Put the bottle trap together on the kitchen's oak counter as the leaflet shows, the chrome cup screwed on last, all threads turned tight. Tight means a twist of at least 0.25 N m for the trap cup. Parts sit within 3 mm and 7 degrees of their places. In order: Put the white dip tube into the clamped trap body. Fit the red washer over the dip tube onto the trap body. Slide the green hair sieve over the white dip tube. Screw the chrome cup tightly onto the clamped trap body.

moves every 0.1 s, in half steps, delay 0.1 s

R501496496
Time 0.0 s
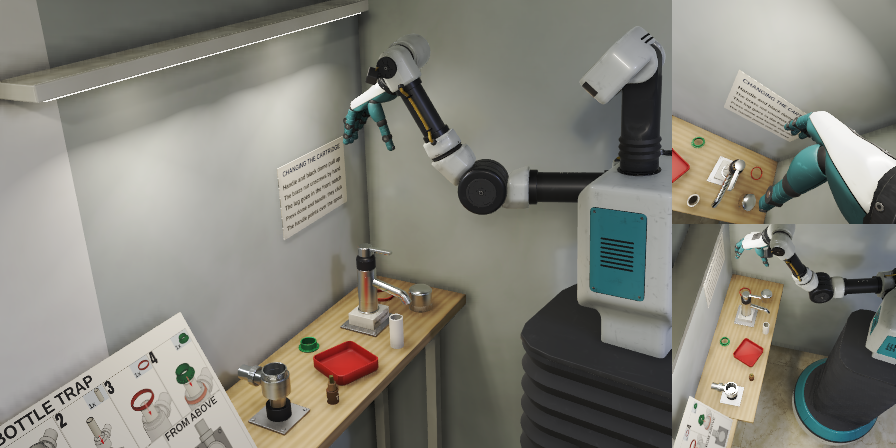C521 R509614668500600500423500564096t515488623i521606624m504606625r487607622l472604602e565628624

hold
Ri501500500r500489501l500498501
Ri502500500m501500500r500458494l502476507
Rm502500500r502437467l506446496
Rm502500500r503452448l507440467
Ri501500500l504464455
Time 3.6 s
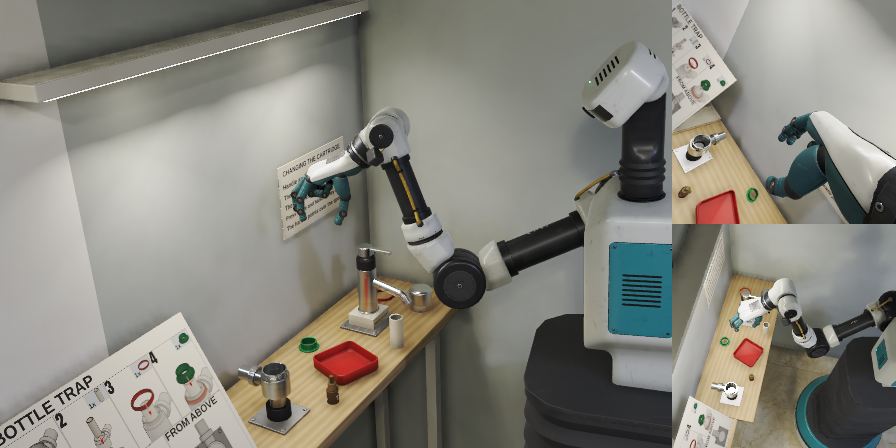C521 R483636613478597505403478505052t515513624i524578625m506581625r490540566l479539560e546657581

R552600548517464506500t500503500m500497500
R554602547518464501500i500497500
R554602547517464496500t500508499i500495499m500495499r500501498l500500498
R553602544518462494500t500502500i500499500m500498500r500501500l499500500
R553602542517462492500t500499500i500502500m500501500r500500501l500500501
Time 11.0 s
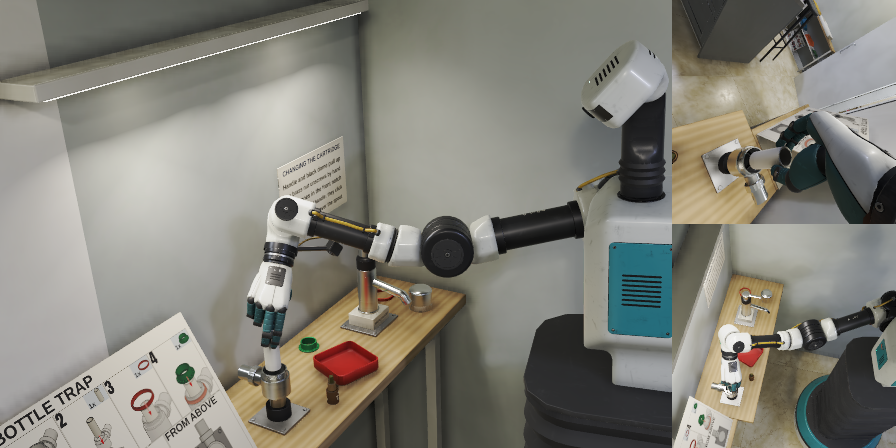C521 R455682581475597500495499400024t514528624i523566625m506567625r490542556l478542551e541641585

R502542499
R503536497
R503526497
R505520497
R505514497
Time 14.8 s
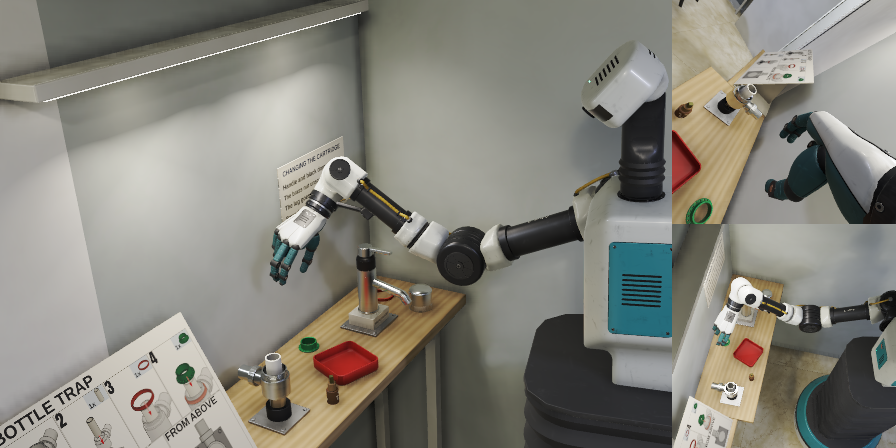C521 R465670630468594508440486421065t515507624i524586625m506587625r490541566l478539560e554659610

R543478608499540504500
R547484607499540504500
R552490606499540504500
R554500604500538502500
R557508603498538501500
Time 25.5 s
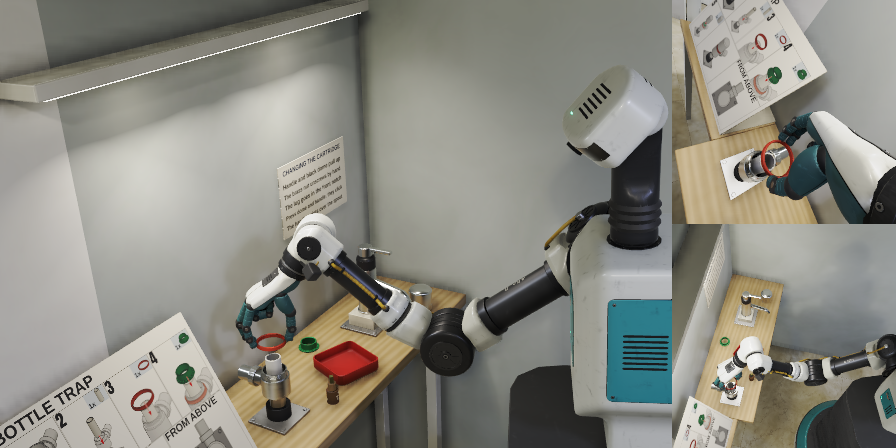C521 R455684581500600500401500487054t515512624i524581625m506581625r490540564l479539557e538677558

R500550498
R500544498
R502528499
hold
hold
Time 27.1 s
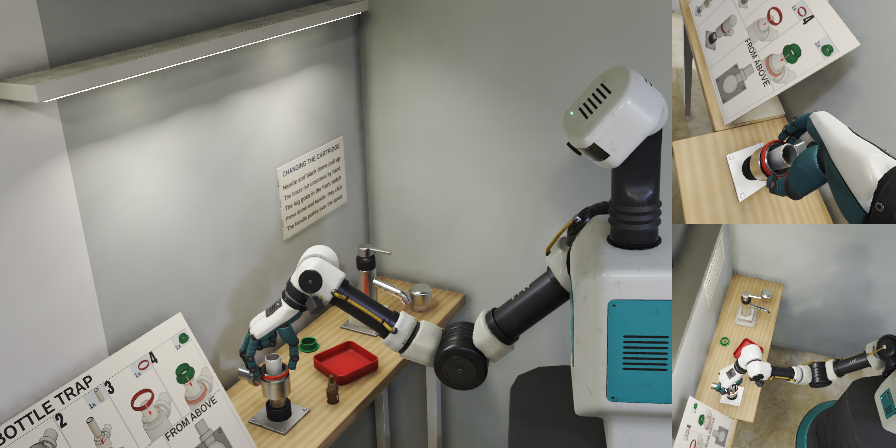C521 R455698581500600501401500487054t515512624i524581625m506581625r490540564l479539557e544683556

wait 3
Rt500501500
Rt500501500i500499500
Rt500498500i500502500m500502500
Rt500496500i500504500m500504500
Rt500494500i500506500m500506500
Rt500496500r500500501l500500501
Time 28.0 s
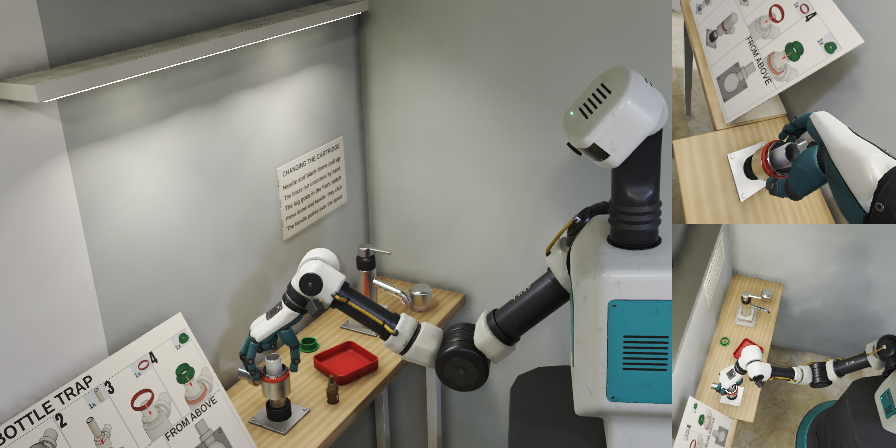C521 R455700581500600501401500487060t514509624i524584626m506584625r490540564l479539557e544683556

Rr500500502l500500502
hold
R500486498
R500458498
R500432498
R502426499
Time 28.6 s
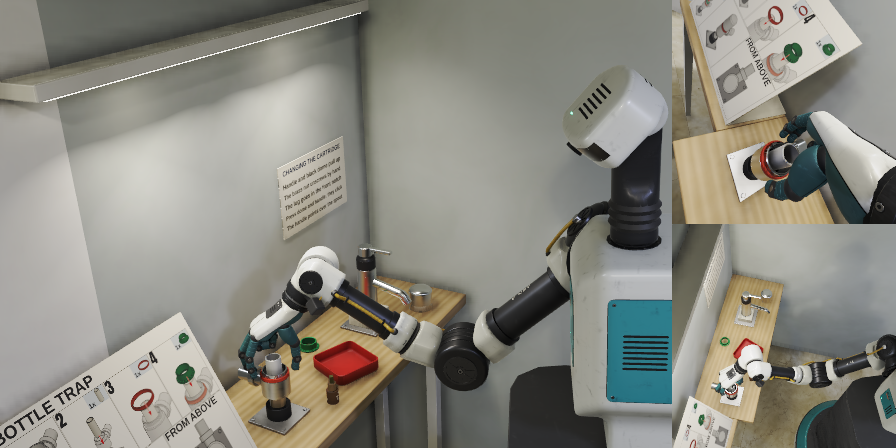C521 R455697581500600501401500487066t514506624i524587626m506587625r490540566l479539559e543683556

R502442507501498502500t501506500i500495500m500495500
R503470530506496510500
R506496559510492519500t500506500i500495500m500495500
R513520586514488526500t500505500i500495500m500495500
R522534602516484527500t500502500i500499500m500499500
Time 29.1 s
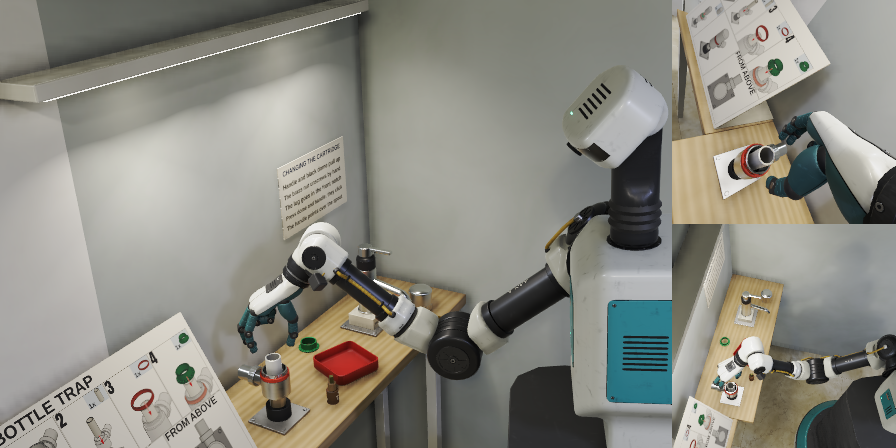C521 R455687586494600504401495484056t515512624i524582626m506583625r490540566l479539559e543680561

R529544606518484525500t500501500i500498500m500498500
R531548605517484521500t500501500
R534554603519484515500m500498500
R534554603519484507500t500502500i500499500
R532552603519486499500t500501500
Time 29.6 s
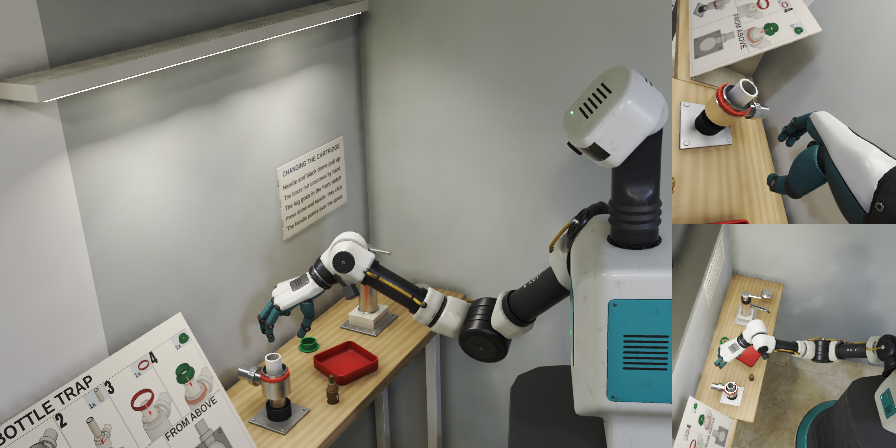C521 R460698612475595516407480470049t515515624i524579626m506579625r490540566l479539559e561684581

R527548606518486492500
R524544609518486486500
R520540602517488482500
R514530582515490483500
R511522556512494486500
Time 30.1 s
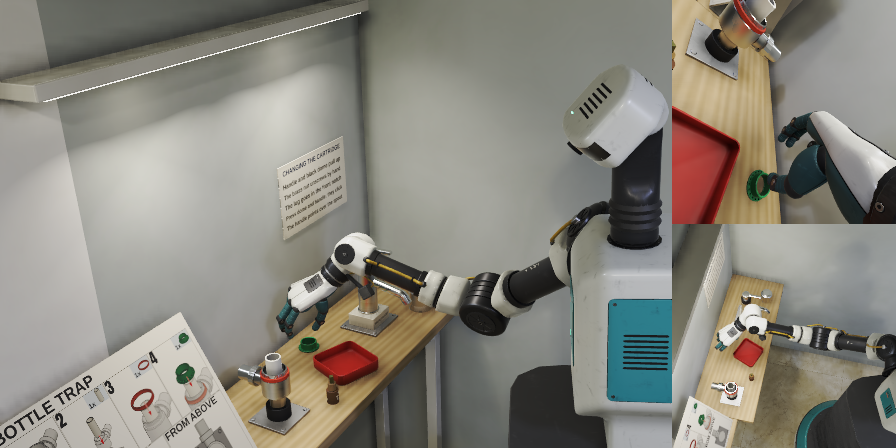C521 R466710638479594526410492457048t515516624i524578626m506579625r490540566l479539559e560675591

R506508526
R504500507
hold
hold
R501510496
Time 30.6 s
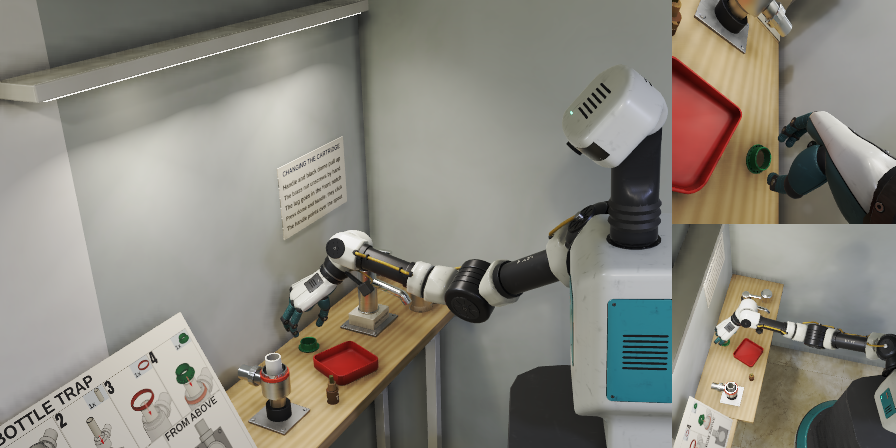C521 R468714646484594530411500454048t515516624i524578626m506579625r490540566l479539559e555670592

R501526496500498498500
R501538496
R503536497500500500500
R503530497
R505522497
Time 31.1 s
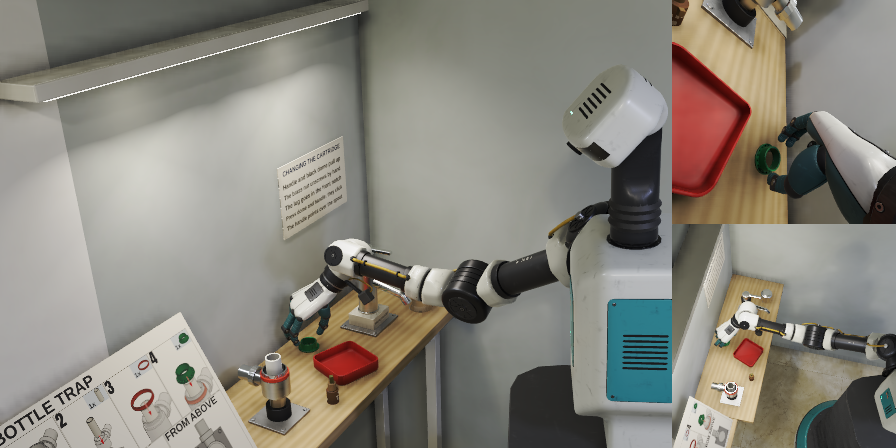C521 R467720646484594530411500454048t515516624i524578626m506579625r490540566l479539559e554669591

R503510497
hold
hold
Rt500505500i500494500m500494500
Rt500512500i500488500m500488500
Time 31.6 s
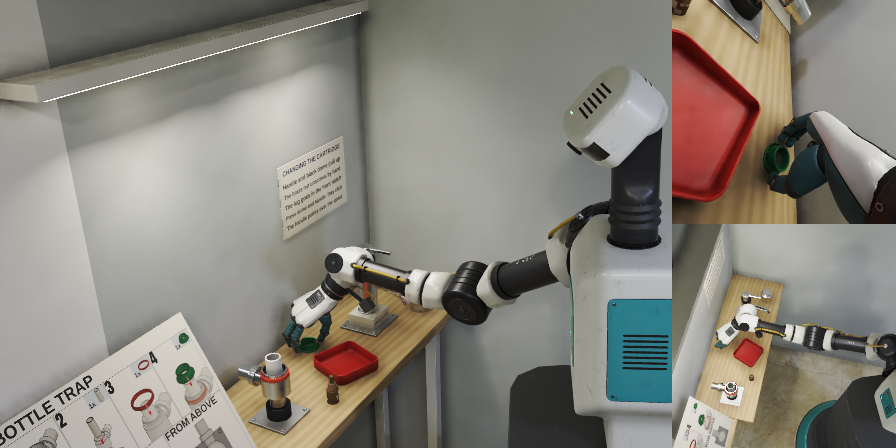C521 R468724646484594530411500454048t515516624i524578626m506579625r490540566l479539559e553670590

Ri500489500m500489500
Rt500503499i500498499m500499499
Rt501507498i499499499m500499498r500500498l500500498
Rt501509498m500498498r500500497
Rt501510498i499495499m500494498l501500497
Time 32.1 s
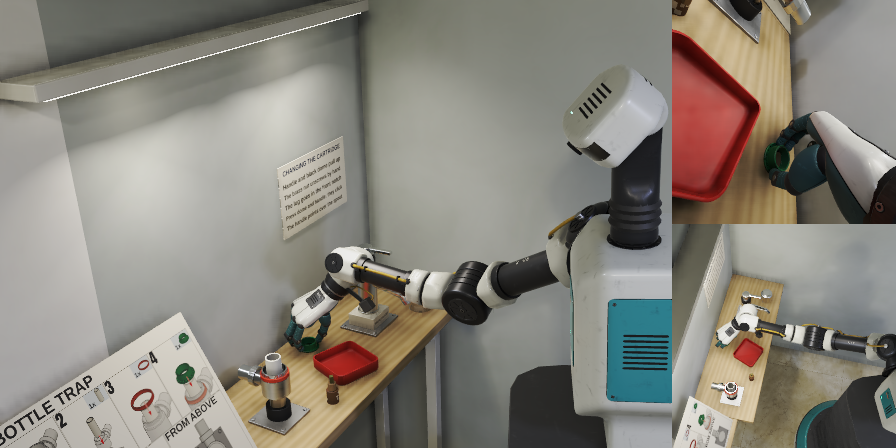C521 R468724646484594530411500454034t515522624i524570625m506571625r490540565l479539559e553670590

Rt501510498i500494499r500500497
Rr500500497l501501498
Rr500500497l500500498
Rt500510498r500500497l500500498
hold
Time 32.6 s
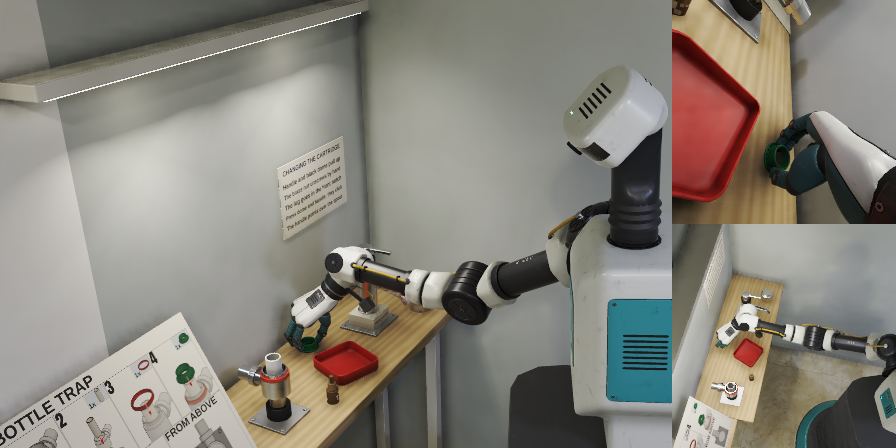C521 R468724646484594530411500454032t515523624i524570625m507571625r490540560l479540555e553670590

R501486496500498500500r500501497l500501498
R502470492
R501452478497490503500
R502444451497482505500t501510498r499501499l500501499
R500438426494472507500
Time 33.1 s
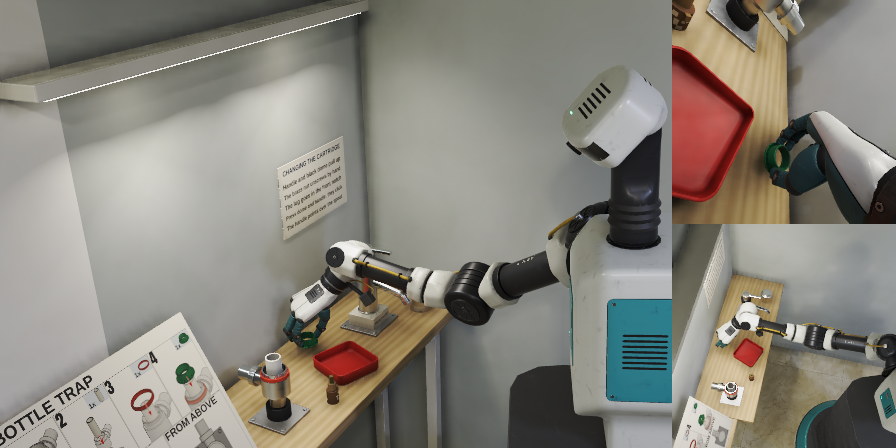C521 R468718644482594529413499451032t515523624i524570625m507571625r491541557l479541552e555670591

R497434406494468509500
R494426402494466507500r500501499l500501499
R489424402495466505500
R485420403498466501500
R483420403498466500500
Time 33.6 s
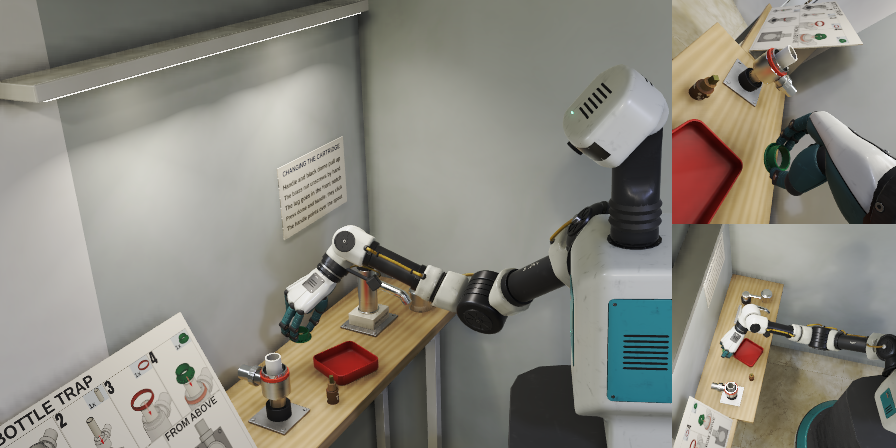C521 R466703622471594519429492430032t515523624i524570625m507571625r490543556l478542551e560675591

R481422402500468498500
R479424402503470497500
R474432397503472495500
R472442392506472493500
R471462394506474493500
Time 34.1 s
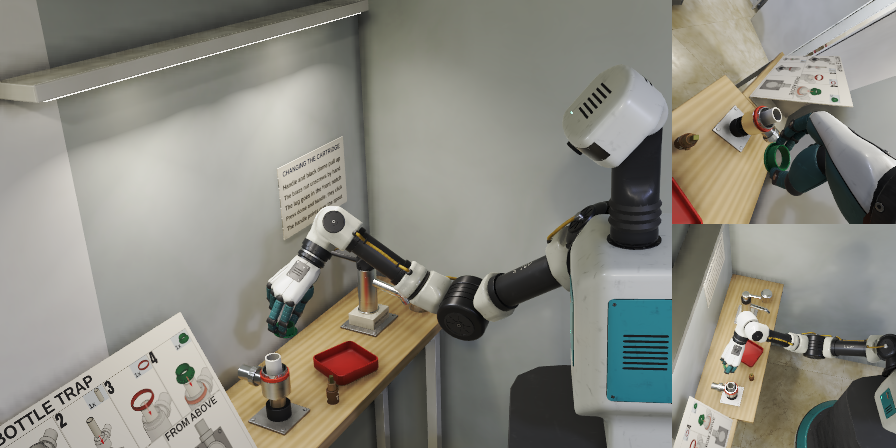C521 R460686599469594513449495414032t515523624i524570625m507571625r490543556l478542551e550674583

R476484399505478495500
R483506421503484497500
R491520452502490499500t502510498i499495499m499494499
R497520479
R501512494500498500500
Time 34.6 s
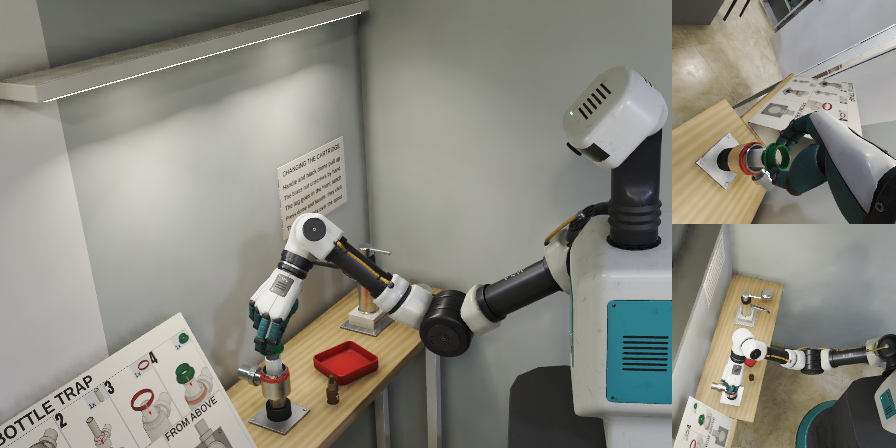C521 R455685581470595513461500408032t515523624i524570625m506571625r490543556l478542551e540673569

hold
hold
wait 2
R500500498495500497500
R502504500489500495500
R502508500
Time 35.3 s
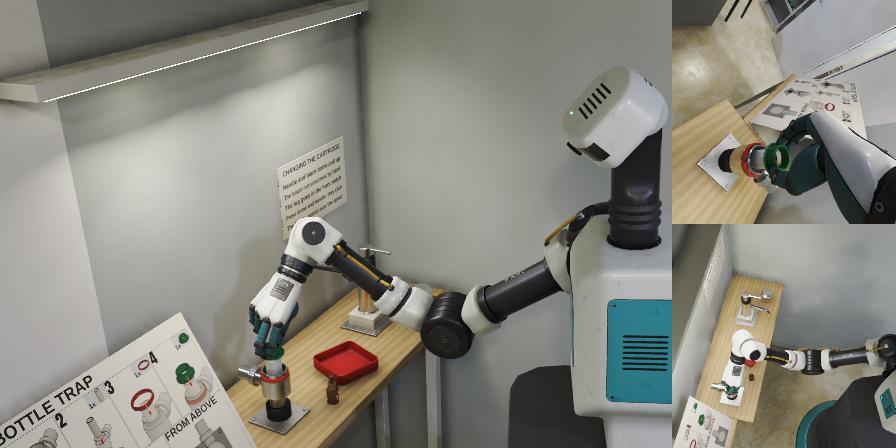C521 R455687580471595511462499408032t516523624i524570625m506570625r490543556l478542551e540674569

R502508500
R503510497
R503510497
R503510497t500511498
R500508498
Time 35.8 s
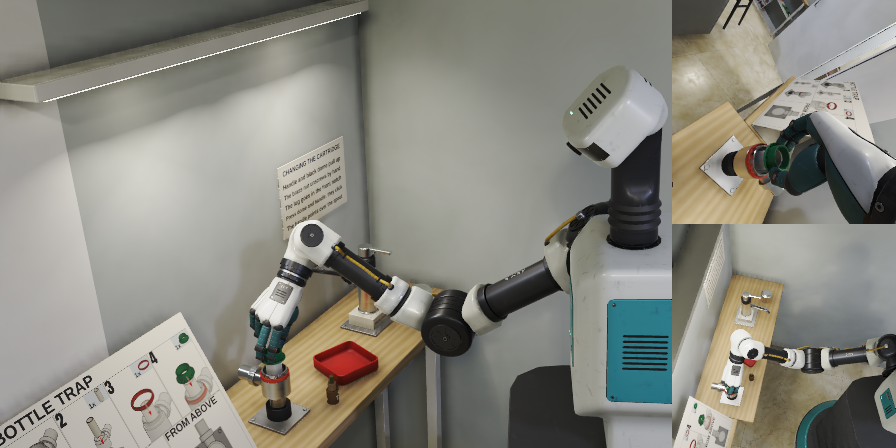C521 R455690581472596507462496408032t516523624i524570625m506570625r490543556l478542551e541674570

R500510498
R500510498
R502510499
R503508497
R503508497
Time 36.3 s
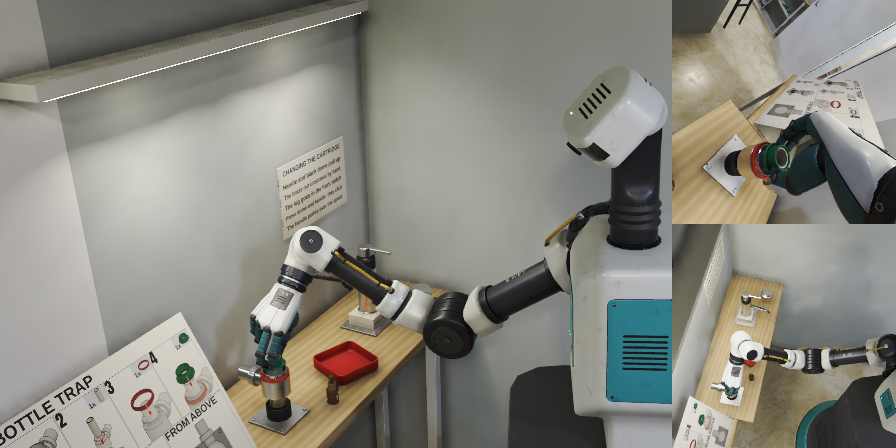C521 R455693581472596507462496408032t515523624i524570625m506570625r490543556l478542551e541675569

R502508499
R500506498
hold
hold
hold
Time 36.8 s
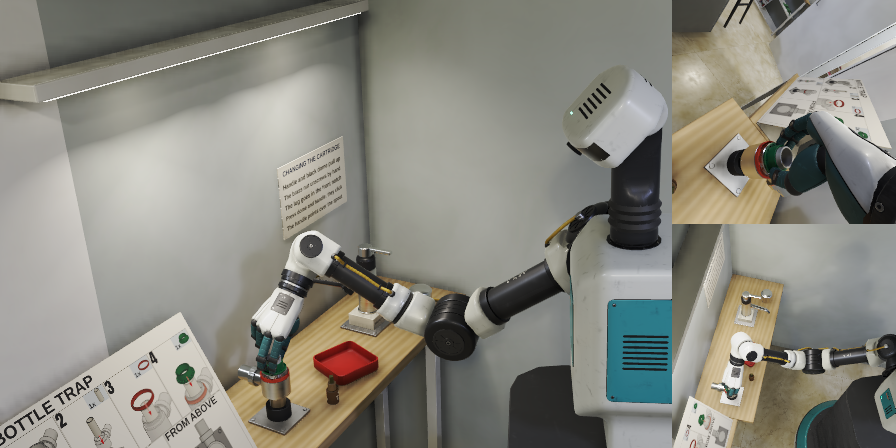C521 R455695581472596507462496408032t515523624i524570625m506570625r490543556l478542551e542676569

R502498499t500507499i500497500m500496499
Rt500502500i500499500m500499500
Rt500499500i500501500m500501500
Rt500497500i500503500m500503500
Rt500496500i500504500m500504500
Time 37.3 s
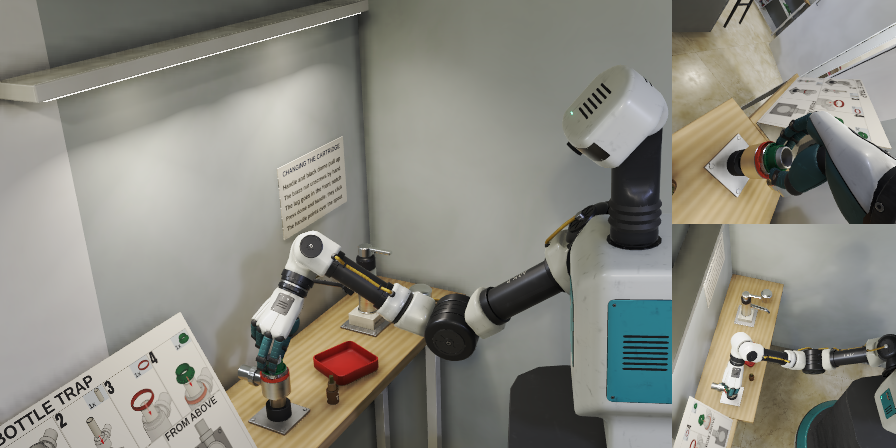C521 R455695581472596507462496408034t515522624i524570626m506571626r490543556l478542551e542676569

hold
Rt500499500m500501500
Rm500501500r500499502l500499501
R501490496i500501500r500498506l501497503
R501466496r500499505l501498506
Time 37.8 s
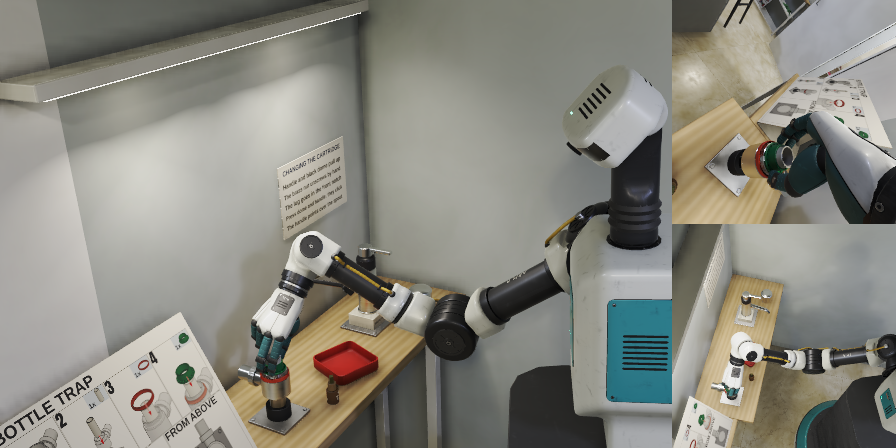C521 R455696581472596507462496408041t515519624i524574626m506575626r490542557l478541551e542676569

R502442499t500493500i500507500m500506500l501498505
R507440512500504502500t500485500i500514500m500514500r500500502
R517452529501508504500r500500502l500500502
R533462558502512509500r500500502l500500502
R545462582503518511500r500500502
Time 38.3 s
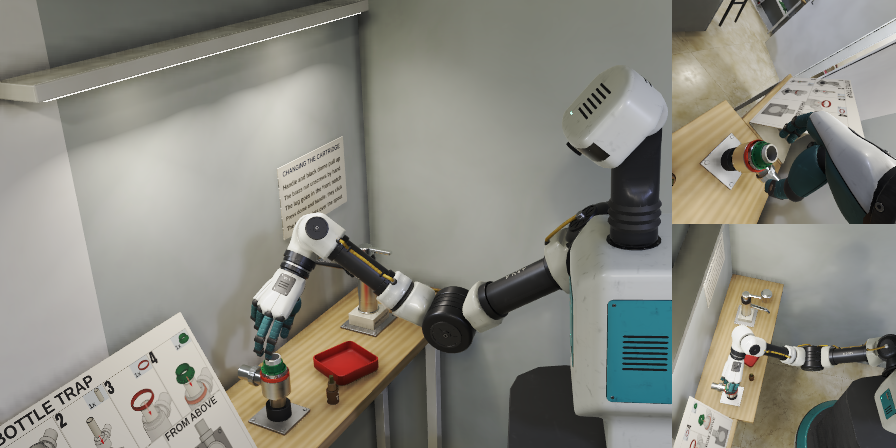C521 R457685584471595509459496409068t515506624i524588626m506589626r490541563l479539558e541673572

R554460598501522513500r500500502l500500502
R557460601501522513500r500500502
R559460601501524511500
R561460600500524506500r500499501
R562462598500526502500
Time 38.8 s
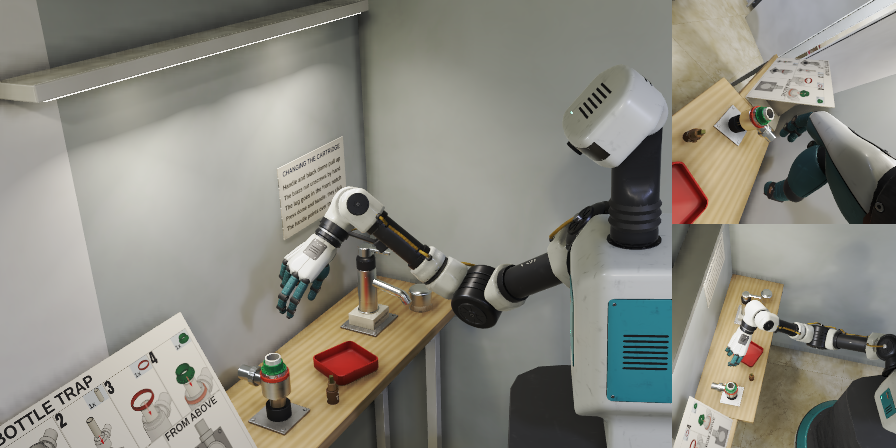C521 R470677608464592516444492418070t515504624i524589626m506590626r490541566l478539560e558673592

R563464601500526500500
R564466599499528496500
R567466601500528494500
R568468600499530489500
R568470598499530489500
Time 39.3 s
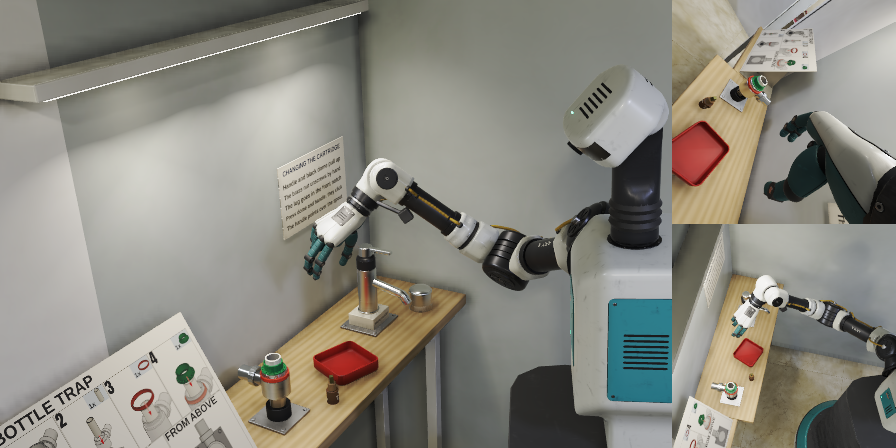C521 R485669633471593522427493432070t515504624i524589626m506590626r490540566l478539560e577662608

R571474596497532487500
R573476597497532487500
R577482596496532484500
R577486594495532486500
R582494593495532488500
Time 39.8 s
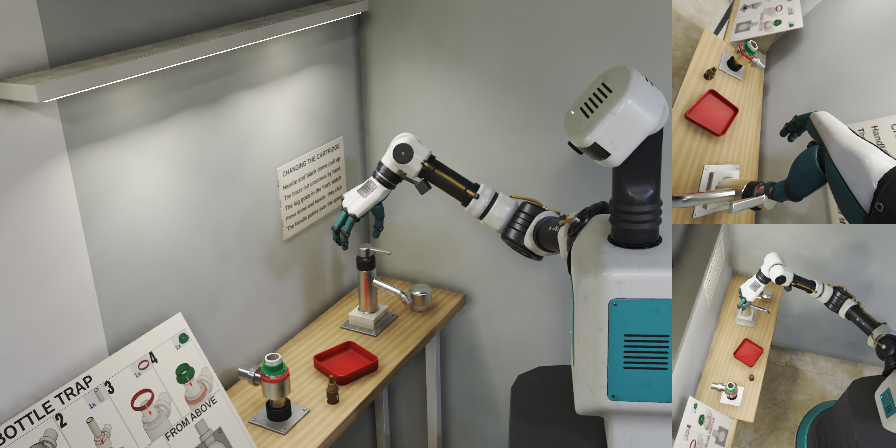C521 R503665657488596525411500454070t515504624i524589626m506590626r490540566l478539560e587650616

R585502589494534490500
R588514586492534490500
R585530579491534494500
R581552570488534497500
R576572558488536499500
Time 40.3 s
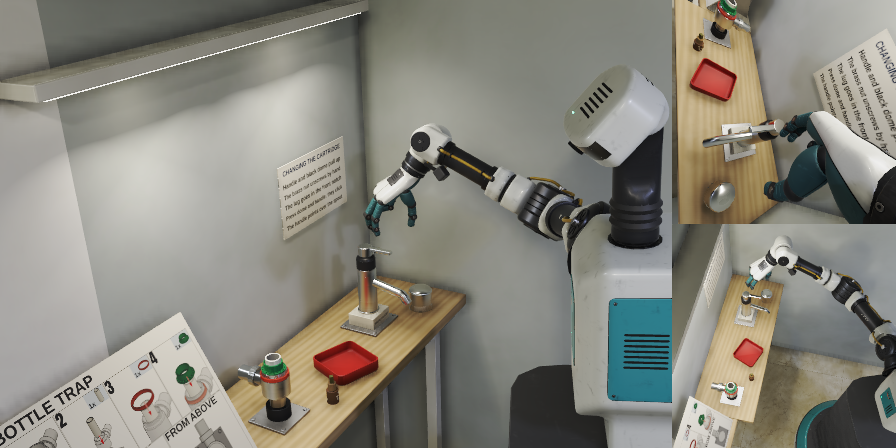C521 R523669678501598519402505479070t515504624i524589626m506590626r490540566l478539560e596642620

R563590543487536503500
R550604529486536505500
R537614518484536506500
R525612508484536506500
R512596501486530505500
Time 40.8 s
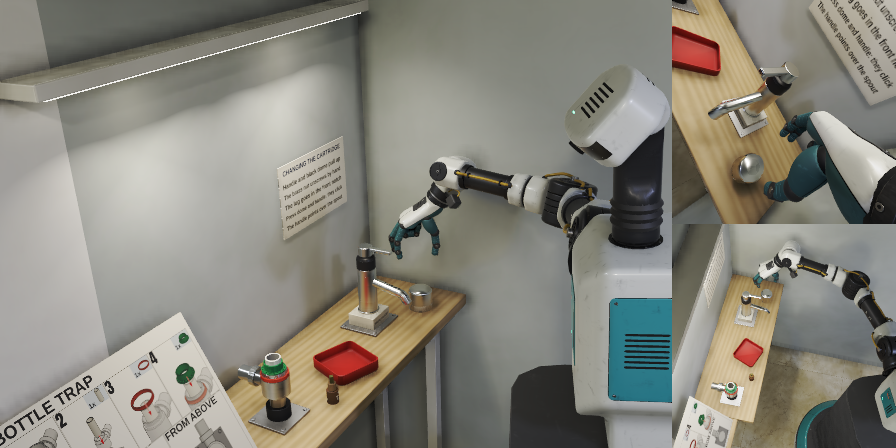C521 R536693687502600506400501509070t515504624i524589626m506590626r490540566l478539560e606638620

R505570497491522504500
R501536494495512503500
R501510494
hold
hold
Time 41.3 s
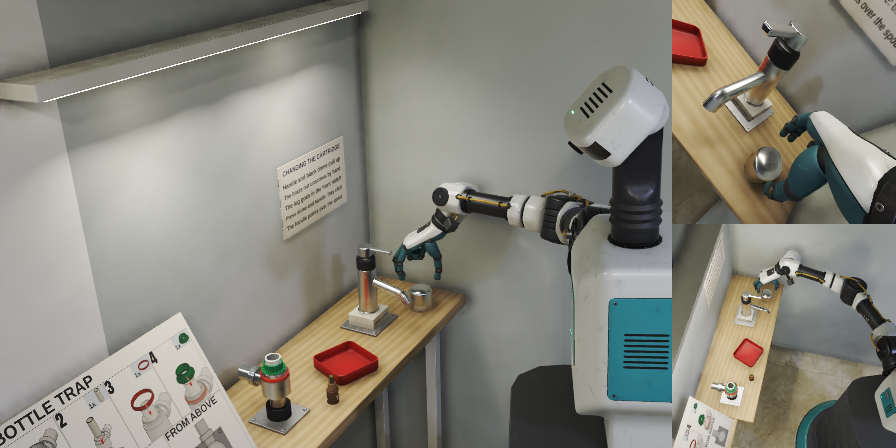C521 R536705687500600500402500522070t515504624i524589626m506590626r490540566l478539560e606646618

hold
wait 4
R503514495
R503532495500500498500
R501546494
R499546496
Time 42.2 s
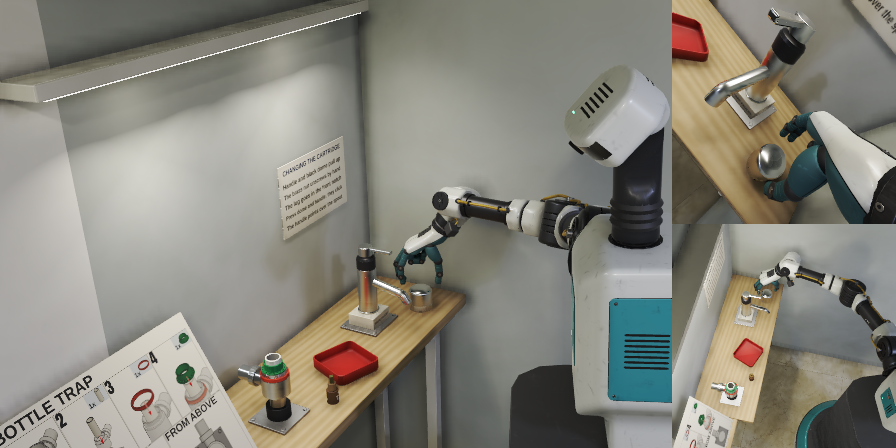C521 R537710687500600500402500522070t515504624i524589626m506590626r490540566l478539560e604648617

R501538496
R501528494
R503512495
hold
hold
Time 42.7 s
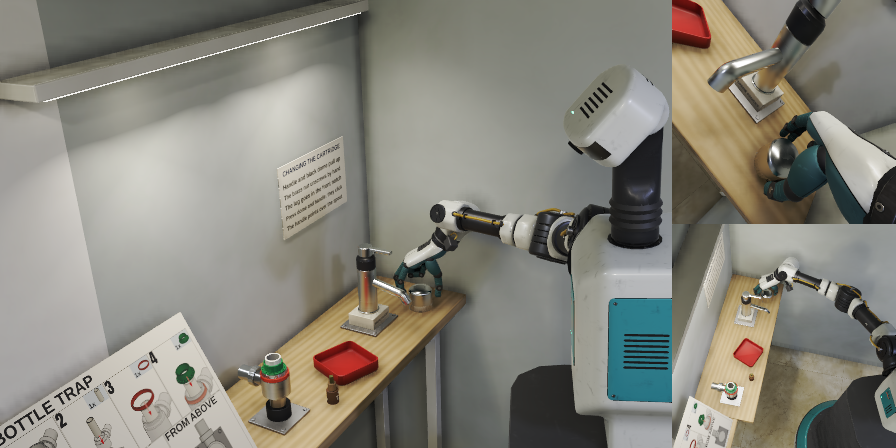C521 R536718687500600500402500522070t515504624i524589626m506590626r490540566l478539560e600655615

Rt500507500i500495500m500494500
Rt500513500i500489500m500488500
Rt500513500i500489500m500488500
Rt500502500i500499500m500499499
Rt500506500i499499500m500499499r500500498l501500498
Rt501512499i499497500m500496499r500500497
Rt501512499i499495500r500500497l501500497
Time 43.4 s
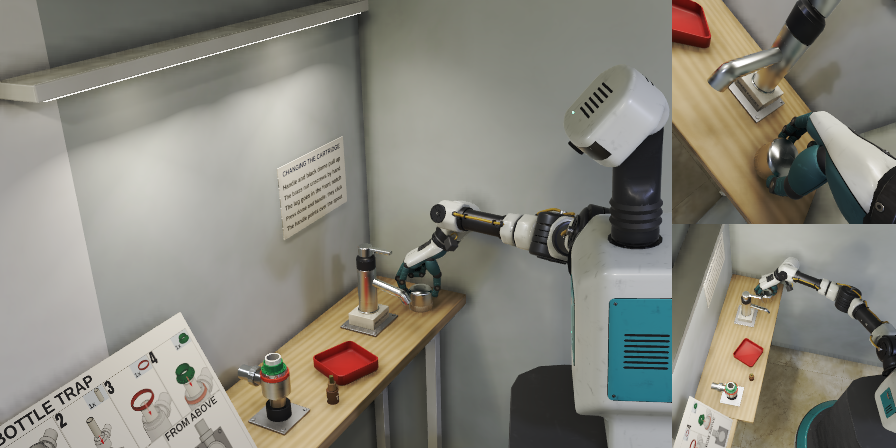C521 R537717687500600500402500522054t515512624i524581626m506582625r490540565l479539559e600655615

Rt501513498i500492499m500492498r500500497
Rr500500497l501500497
Rm500492499r500500497
Rr500500497l500500498
Rr500501497l500500498
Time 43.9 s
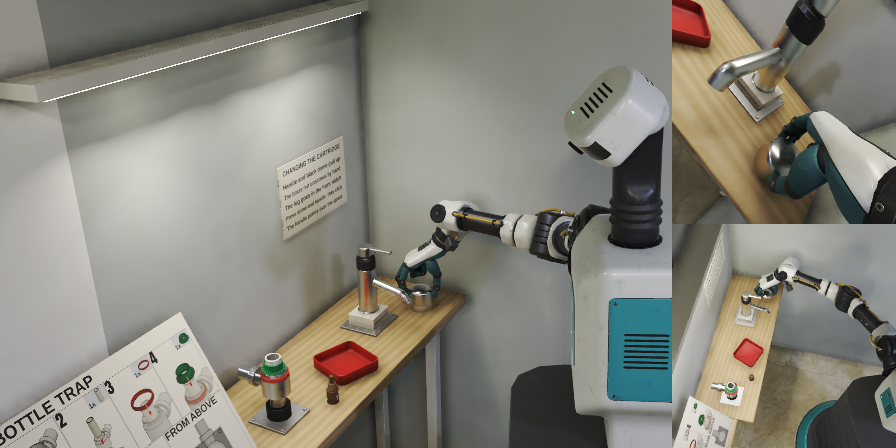C521 R537718687500600500402500522052t515514624i524580625m506580625r490540560l479539555e600655615

R501482496
R501460496502496500500r500501498l500501498
R500430494507490498500
R498402491512480495500
R493382488516472494500t500514499r499501499l500501499
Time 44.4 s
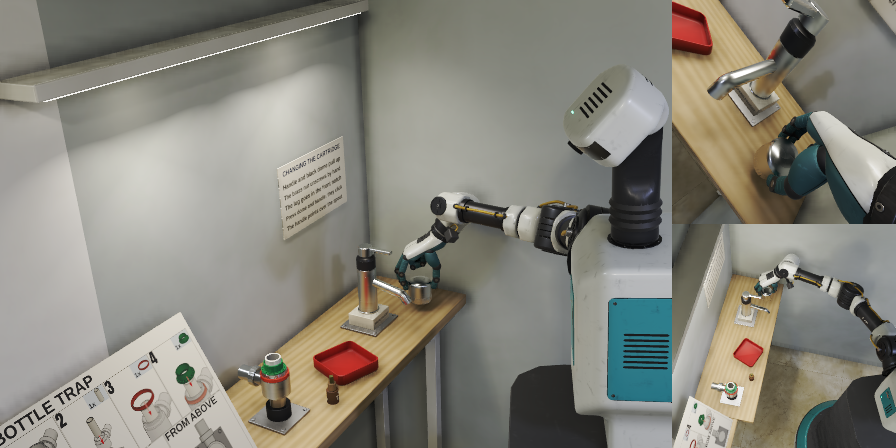C521 R536710687501600502402501518052t515514624i524580625m506580625r491541557l479540552e602651617

R487372484516470494500
R480374481516468496500
R473376477515470498500r500502499l500501499
R466382471515470500500
R460384463513470499500
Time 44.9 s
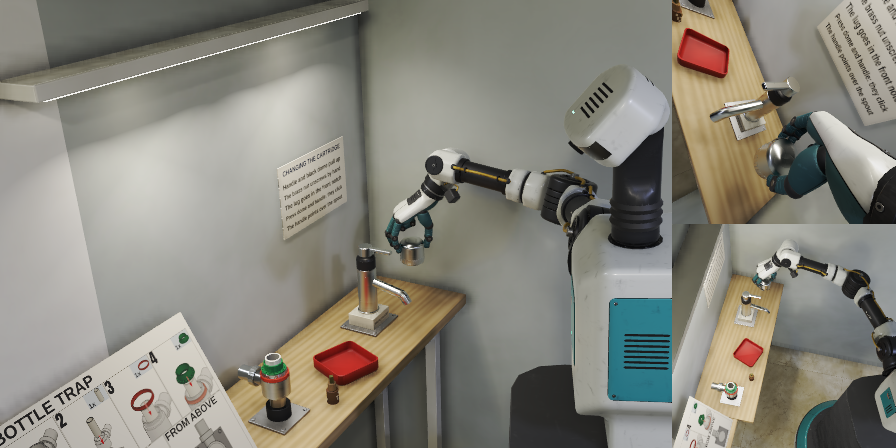C521 R531681685503599516400504493052t515514625i524580625m506580625r490543556l478542551e606637620

R452396453512472503500
R442406442509472504500
R438422429508472508500
R430440416508474510500
R431460406507474512500
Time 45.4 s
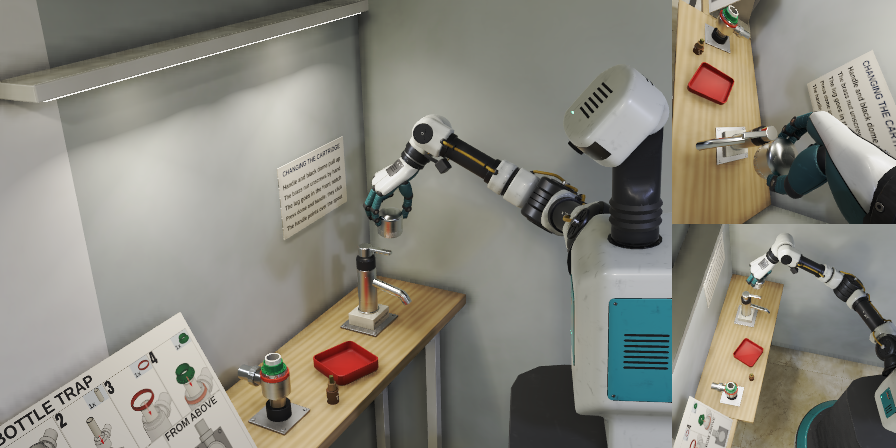C521 R518659673495597525405502470051t515514625i524580625m506580625r490543555l478542551e598639620

R432480400505476514500
R435496397503476513500
R436510395500476515500
R438518394500476515500
R442524395499478512500
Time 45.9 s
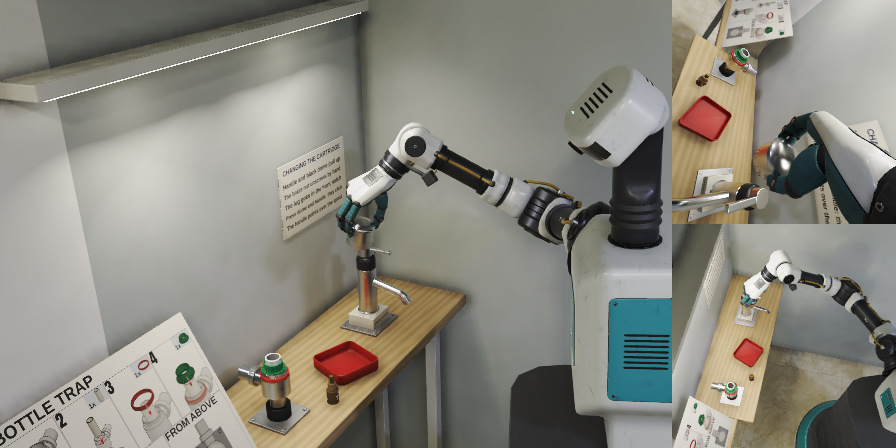C521 R501658649480594526413494452051t515514625i524580625m506580625r490543555l478542551e596644619

R444526395498480508500
R442528395496482507500
R440530396495484503500
R440530396496484499500
R439528398493484494500
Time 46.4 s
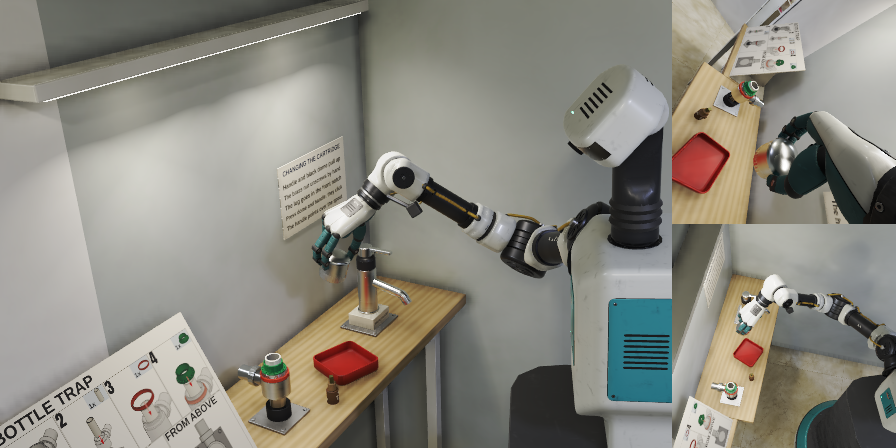C521 R487665625471594520421488439051t515514625i524580625m506580625r490543555l478542551e586659613

R438528396492486492500
R437526399491488485500
R435524399492488482500
R430520400491488479500
R426518401490490475500
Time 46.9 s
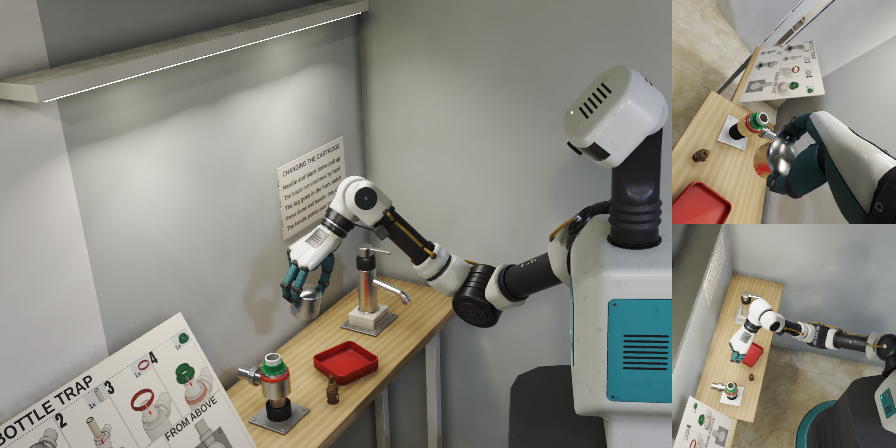C521 R471673601479597510428492432052t515514625i524580625m506580625r490543555l478542551e559673592

R427514405488490472500
R429512412488490472500
R444516434493492480500
R467522461495496488500
R486522482
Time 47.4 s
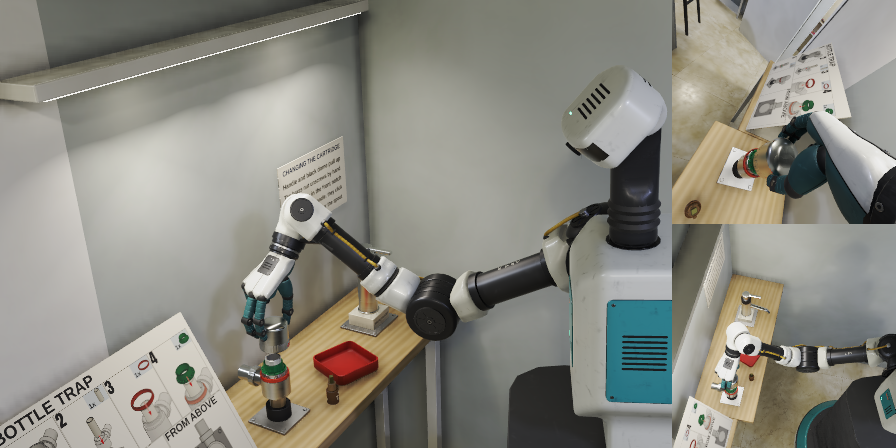C521 R455678582499600501432500426052t515514625i524580625m506580625r490543555l478542551e534665570

hold
R500500498500500500500
hold
hold
hold
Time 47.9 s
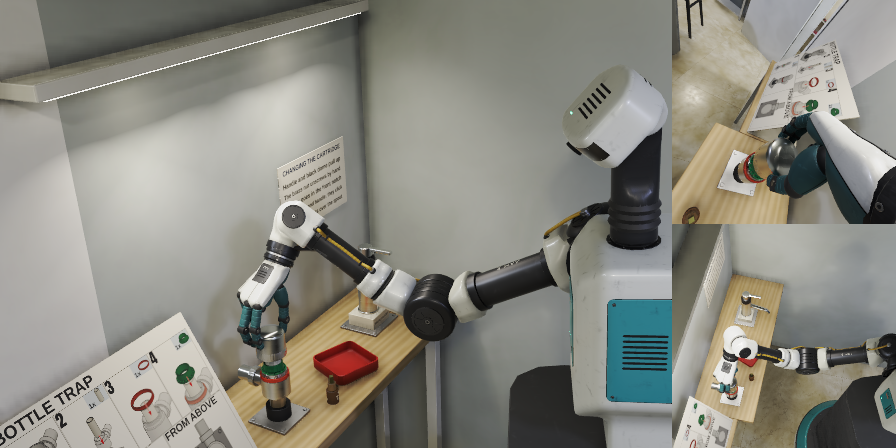C521 R454680580500600500433500426052t515514625i524580625m506580625r490543555l478542551e533664568

R502500499
R504506499
R506510501
R504508501
R504508501
